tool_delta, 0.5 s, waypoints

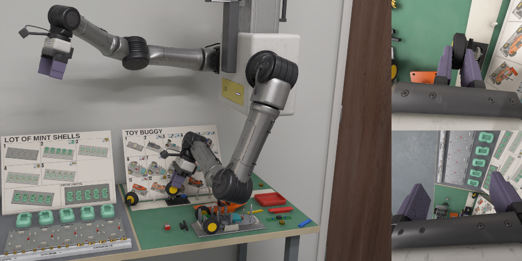R -445 163 1299, -24 95 -19, -61 0 80, 94. L -65 605 1514, -40 91 -12, -29 -1 96, 17. Base. Camera 1496, 1 25 97, 100 -2 0

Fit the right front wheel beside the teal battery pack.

R500500500 L387360419501500500491 B500500500
